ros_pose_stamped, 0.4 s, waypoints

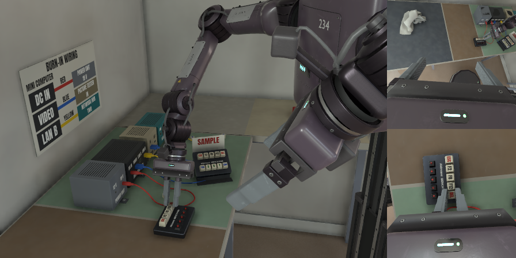R 421 -225 46, 17 37 -91, 91 -42 0, 17. L 361 328 450, 45 -52 -73, -63 -76 15, 110. Base. Camera 506 729 687, -15 -90 -40, -98 18 -3
right_pose: {position: {x: 0.4214, y: -0.2249, z: 0.0464}, orientation: {x: -0.823, y: -0.528, z: -0.177, w: 0.113}}
right_gripper: {position: 0.0166}
left_pose: {position: {x: 0.3615, y: 0.3279, z: 0.4505}, orientation: {x: 0.885, y: -0.288, z: 0.313, w: 0.190}}
left_gripper: {position: 0.1100}
base: {forward: 0.0000, left: 0.0000, turn_left: 0.000}

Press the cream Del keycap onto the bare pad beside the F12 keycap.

right_pose: {position: {x: 0.4217, y: -0.2251, z: 0.0424}, orientation: {x: -0.819, y: -0.534, z: -0.177, w: 0.115}}
right_gripper: {position: 0.0316}
left_pose: {position: {x: 0.3618, y: 0.3278, z: 0.4500}, orientation: {x: 0.885, y: -0.288, z: 0.313, w: 0.190}}
base: {forward: -0.0003, left: -0.0002, turn_left: -0.001}
